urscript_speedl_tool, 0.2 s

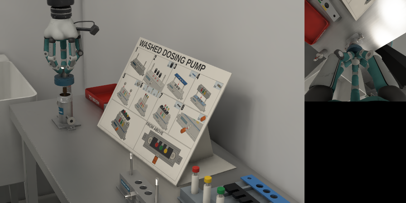R -254 438 1448, 0 100 0, -90 0 -43, 22, tips 0 -17 147, 17 -6 147, 12 16 146, -12 16 147, -18 -5 147. Camera 621, 1 35 94, 100 -2 0

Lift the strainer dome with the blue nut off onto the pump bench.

speedl(in_tool([0.106, 0.036, -0.021, 0.00, 0.00, 0.73]), a=5)
rq_move(244)
set_thumb([0.000, 0.000, 0.000])
set_index([0.007, 0.006, 0.000])
set_middle([0.000, 0.000, 0.000])
set_ring([0.000, 0.000, 0.000])
set_little([0.000, 0.000, 0.000])
